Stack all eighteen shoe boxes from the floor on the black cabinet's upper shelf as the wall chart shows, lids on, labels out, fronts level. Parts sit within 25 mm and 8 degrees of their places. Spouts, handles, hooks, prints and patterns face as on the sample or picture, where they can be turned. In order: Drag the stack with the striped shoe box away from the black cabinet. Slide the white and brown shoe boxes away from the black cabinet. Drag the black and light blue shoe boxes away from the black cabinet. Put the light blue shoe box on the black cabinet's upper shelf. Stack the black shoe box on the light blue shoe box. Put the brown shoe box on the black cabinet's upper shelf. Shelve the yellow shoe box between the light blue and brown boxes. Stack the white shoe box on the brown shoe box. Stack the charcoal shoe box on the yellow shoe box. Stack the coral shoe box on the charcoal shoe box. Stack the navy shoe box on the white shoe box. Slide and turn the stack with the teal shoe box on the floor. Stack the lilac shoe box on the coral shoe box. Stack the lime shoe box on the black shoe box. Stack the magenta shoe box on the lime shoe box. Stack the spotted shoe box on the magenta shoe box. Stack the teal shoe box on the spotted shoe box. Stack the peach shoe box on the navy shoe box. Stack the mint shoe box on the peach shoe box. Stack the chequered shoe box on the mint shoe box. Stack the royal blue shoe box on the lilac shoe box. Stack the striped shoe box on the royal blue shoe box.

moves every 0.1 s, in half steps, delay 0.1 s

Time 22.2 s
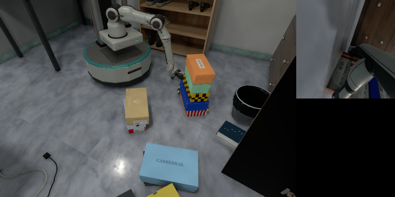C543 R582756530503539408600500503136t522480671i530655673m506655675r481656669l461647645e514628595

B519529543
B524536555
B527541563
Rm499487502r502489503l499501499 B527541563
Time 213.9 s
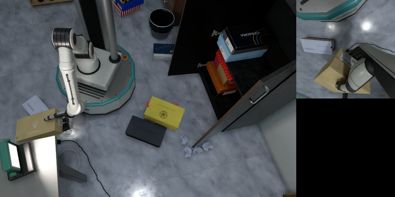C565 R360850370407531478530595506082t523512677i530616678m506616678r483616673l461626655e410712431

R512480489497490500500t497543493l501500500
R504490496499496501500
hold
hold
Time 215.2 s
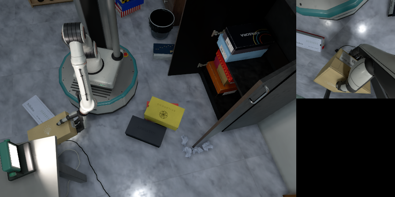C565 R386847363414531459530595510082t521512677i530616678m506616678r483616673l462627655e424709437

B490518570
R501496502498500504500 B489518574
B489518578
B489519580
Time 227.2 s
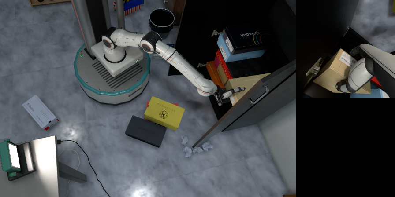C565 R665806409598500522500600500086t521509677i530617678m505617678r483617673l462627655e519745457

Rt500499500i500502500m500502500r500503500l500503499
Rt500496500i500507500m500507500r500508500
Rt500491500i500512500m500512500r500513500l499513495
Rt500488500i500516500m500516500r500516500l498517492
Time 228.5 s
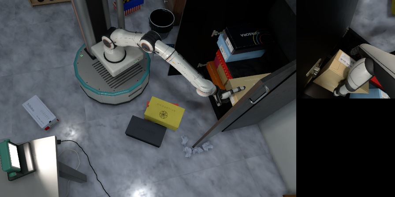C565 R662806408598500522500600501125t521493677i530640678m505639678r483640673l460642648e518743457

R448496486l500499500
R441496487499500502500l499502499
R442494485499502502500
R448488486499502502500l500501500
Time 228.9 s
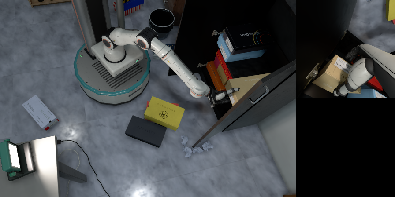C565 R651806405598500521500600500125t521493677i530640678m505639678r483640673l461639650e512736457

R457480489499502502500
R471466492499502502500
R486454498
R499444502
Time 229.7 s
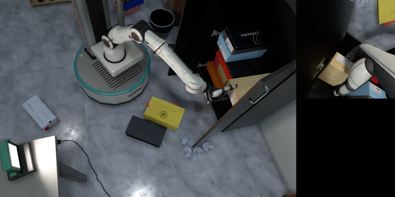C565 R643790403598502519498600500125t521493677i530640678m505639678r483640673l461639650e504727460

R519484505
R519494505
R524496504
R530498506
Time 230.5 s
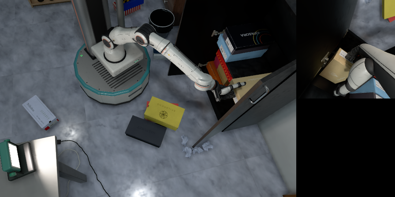C565 R655787406598502520498600500125t521493677i530640678m505640678r483640673l461639650e511733460

R542496507m501500500
R534496503
R527496501
R523496498
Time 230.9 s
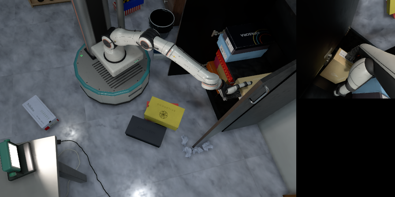C565 R665787407598502519498600500125t521493677i530640678m506640678r483640673l461639650e517741458

R519498497
R515498498
R513496497
R511498497m499500500
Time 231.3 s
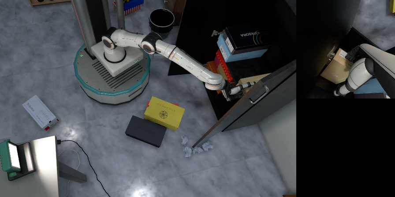C565 R669787406598502519498600500125t521493677i530640678m506640678r483640673l461639650e521747457

R507498498
hold
hold
R490496497
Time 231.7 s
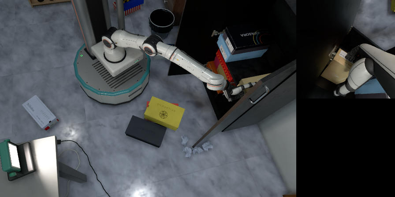C565 R671787406598502519498600500125t521493677i530640678m505640678r483640673l461639650e522750457

R483496495
R471496492
R463496490
R459496489
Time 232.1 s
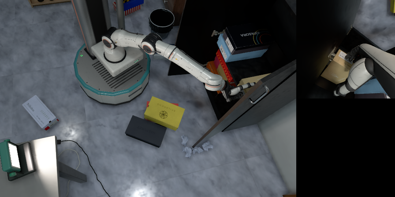C565 R668787405598501519498600500125t521493677i530640678m505640678r483640673l461639650e520746457

R459498491
R463498492
R472496495
R484498498
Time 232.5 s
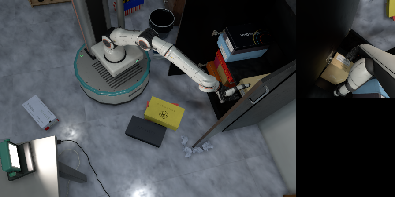C565 R659787403598501519499600500125t521493677i530640678m505640678r483640673l461639650e514738457

hold
hold
hold
R502498499504504499500t500497500i500503500m500503500r500504500l500503498
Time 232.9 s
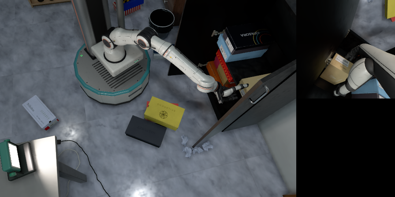C565 R658787402598502519498600500125t521493677i530640678m505640678r483640673l461639650e513737458

R507498498509510498500t500492499i500507500m500509500r500509500l499507496
R509498498513514497500t500488496i500513496m500514497r500514497l499513492
R511496497516516496500t500485493i500516493m500516494r500514494l500514492
R514496495518518494500t500483491i500515491m501514491r500516490l500517489
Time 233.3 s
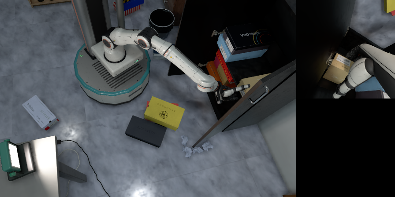C565 R660787401599499511500600508136t521481674i530650676m505652676r482652671l461645647e514737458

R512498495517518496500t502481489i500515490m501512491r500517487l499518486
R509498496513514497500t499484489i500512489m500513489r500510491l497518485
R505498497509510496500t499490491i500513489m500513490r500509492
R502498499t497496495i500508493r500507494l498508492
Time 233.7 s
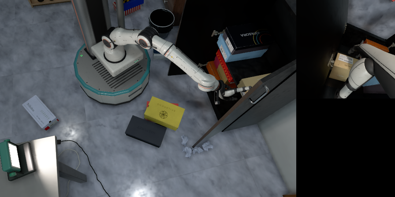C565 R662787400600495499505598519136t521460661i530668662m506669663r482670658l460666631e514737459

Rt501499497r500506496
R498496499500500500500
hold
B499500499
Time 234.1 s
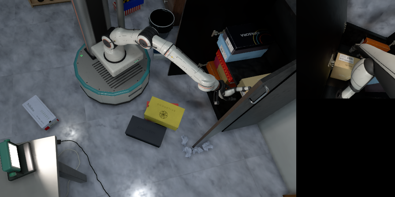C565 R663787399600495498505598520136t521457657i530675657m506675659r482677653l459670627e515737459

B493500492
B481501479
B467503464
B455505452
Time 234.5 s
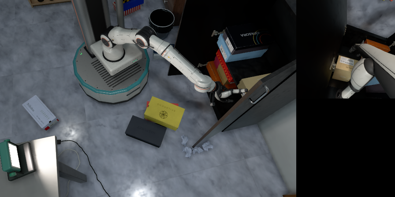C565 R655787394600495493506598520136t522458657i530675657m506675659r482677653l459670627e511737460

B447506442
B441506435
B439507432
B441507433
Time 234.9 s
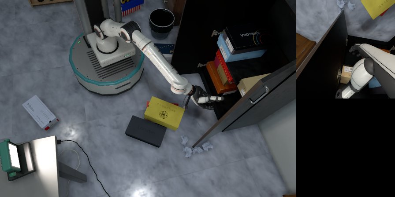C565 R617787379597495476510598518136t522457657i530675657m506675659r482677653l459670627e489737469

B446506438
B452505445
B461504457
B474502471
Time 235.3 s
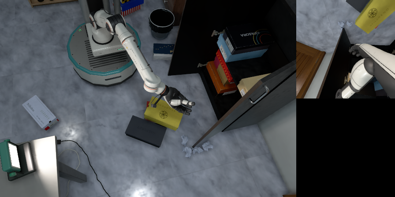C565 R579787371591495459513598516136t522457657i530675657m506675659r482677653l459670627e468738482

B487501485
hold
hold
hold
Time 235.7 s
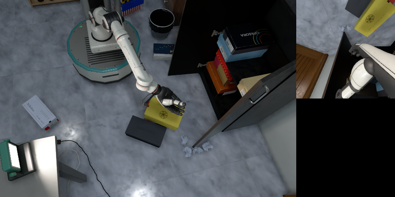C565 R570787370589495455513598516136t522457657i530675657m506675659r482677653l459670627e462738487

hold
R500496498504504497500
R503500495509510494500
R505502493512516490500
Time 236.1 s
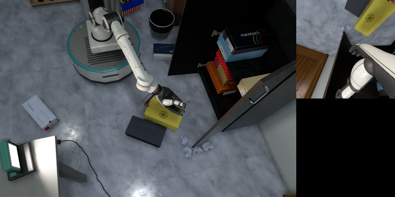C565 R570787369588495453515597518136t522457657i530675657m506675659r482677653l459670627e462738487

R506502491516520487500
R506502489519522484500
R506504489521524484500
R506506489521526484500
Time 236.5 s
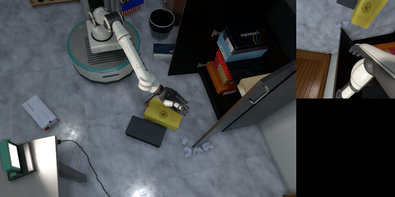C565 R572788366579493440528592527136t522457657i530675657m506675659r482677653l459670627e463738487

R504506489523526483500
R502508489523524483500
R500510490521524482500
R500512492521524482500
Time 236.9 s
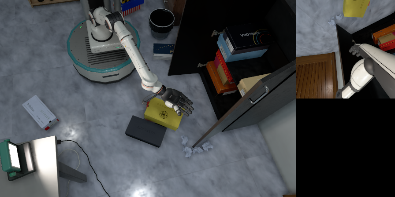C565 R572790362565496424546582535136t522457657i530675657m506675659r482677653l459670627e465739488

R499512494521524484500
R499512494521524484500
R499514494523524483500
R497518496523524483500
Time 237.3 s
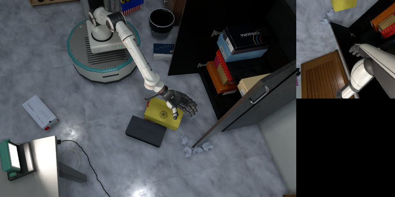C565 R571794360549502413563568537136t522457657i530675657m506675659r482677653l459670627e467739489

R497516496521524482500
R496518499521524482500
R496520499523522483500
R496520501523522483500
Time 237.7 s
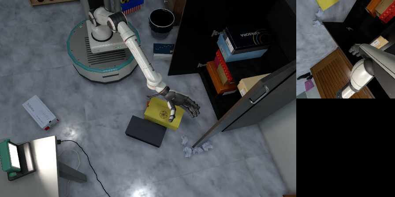C565 R570799359533512406578552534136t522457657i530675657m506675659r482677653l459670627e469740489

R494520501521524482500
R494520503519524482500
R494522503519522484500
R495520505519522484500
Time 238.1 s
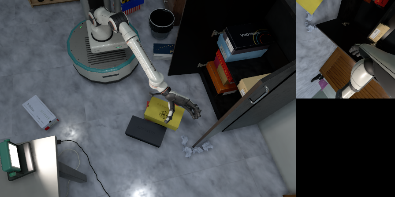C565 R568805359519524405590536526136t522457657i530675657m506675659r482677653l459670627e471741490

R495520505519522484500
R495518505517520484500
R495520505516518487500
R495518507514516487500
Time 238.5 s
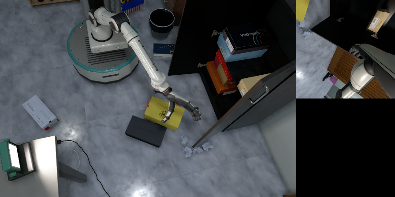C565 R567811359507536407596522515136t522457657i530675657m506675659r482677653l459670627e473742490

R496518509514518487500
R498518511514516487500
R500520512516514487500
R491520508515520485500
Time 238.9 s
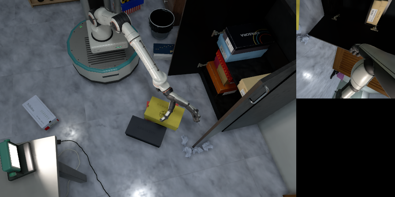C565 R566816362499546411599511505136t522457657i530675657m506675659r482677653l459670627e474743491

R484520503516526487500
R489520506516522487500
R498520513514516487500
R501520514514516487500
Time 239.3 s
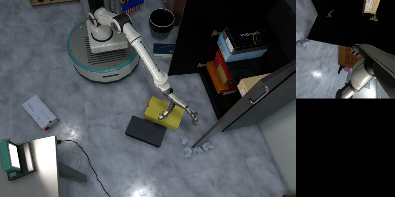C565 R564822363491557418599500489136t522457657i530675657m506675659r482677653l459670627e475743491

R496520513512516488500
R495510507507510493500
R497502505502504498500
hold
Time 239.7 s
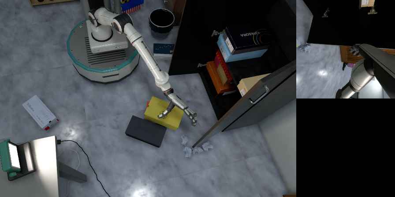C565 R563826365487563424598495479136t522457657i530675657m506675659r482677653l459670627e476744492

R498496500500500500500
hold
hold
hold
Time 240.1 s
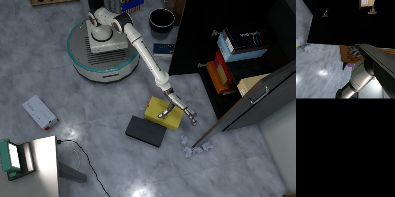C565 R563826365487563424598495479136t522457657i530675657m506675659r482677653l459670627e477744492

hold
hold
R498498500
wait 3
R497508507507510495500
R496520513514518487500
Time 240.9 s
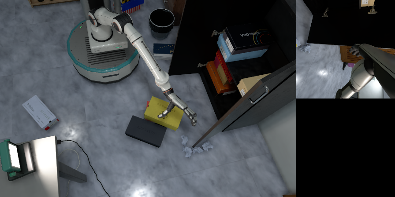C565 R563826365487563424598495479136t522457657i530675657m506675659r482677653l459670627e476744492

R495526517515522485500
R493526518515524485500
R496526519517526482500
R496528521517528482500
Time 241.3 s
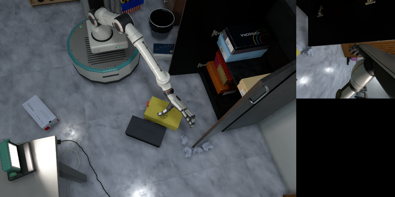C565 R562832369483573434592488463136t522457657i530675657m506675659r482677653l459670627e478745492

R494528522517528484500
R492528522517528484500
R494528523515528483500
R495530525515526485500
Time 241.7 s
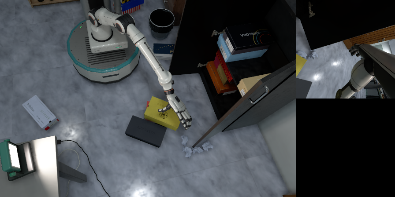C565 R561839374480584449580483442136t522457657i530675657m506675659r482677653l459670627e480747493

R495530525515528485500
R493528526515528485500
R493528528515528485500
R493528528513530485500
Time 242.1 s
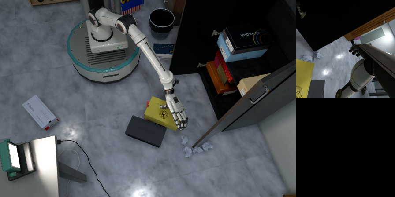C565 R560847380482591463563482424136t522457657i530675657m506675659r482677653l459670627e482748494

R495528527514530487500
R495526529514528487500
R493526530514530487500
R493528530514532487500
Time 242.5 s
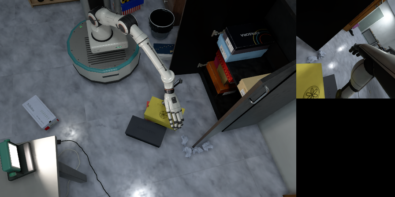C565 R559853387485596477542485411136t522457657i530675657m506675659r482677653l459670627e484749495

R493528530512530488500
R494526532512530488500
R494526534512532490500
R494526534512532490500
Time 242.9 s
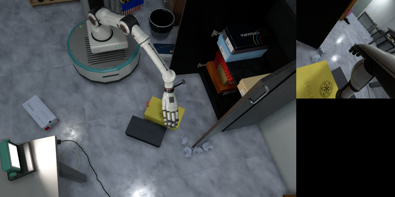C565 R558860394492599489518491402136t522457657i530675657m506675659r482677653l459670627e486750496

R492526534512532490500
R493526536512532490500
R493526536511532492500
R492526534509532492500
